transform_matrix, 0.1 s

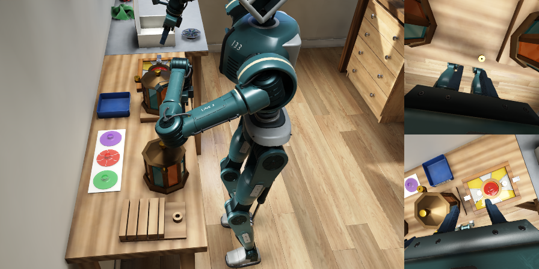R 374 -356 270, 38 -5 -92, -12 -99 0, 60. L 305 -8 132, -1 0 -100, 0 -100 0, 38. Base. Camera 300 1080 1033, -5 -73 -69, -100 6 0
right matrix: 0.916 -0.117 0.384 0.374 -0.106 -0.993 -0.049 -0.356 0.387 0.004 -0.922 0.270; gripper: 0.060
left matrix: 1.000 -0.001 -0.010 0.305 -0.001 -1.000 0.000 -0.008 -0.010 0.000 -1.000 0.132; gripper: 0.038
base: 0.000 0.000 0.000

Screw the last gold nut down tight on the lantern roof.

right matrix: 0.916 -0.118 0.384 0.374 -0.107 -0.993 -0.049 -0.356 0.387 0.004 -0.922 0.269
left matrix: 0.999 -0.040 -0.019 0.301 -0.040 -0.999 -0.020 -0.040 -0.019 0.021 -1.000 0.102
